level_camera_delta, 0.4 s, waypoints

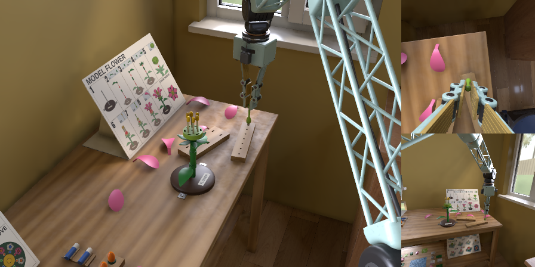R 183 825 1400, 0 100 0, 79 0 -61, 12. Base. Camera 943, 1 57 82, 100 -1 0

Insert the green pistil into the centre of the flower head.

R494426492500500500488 B500500500
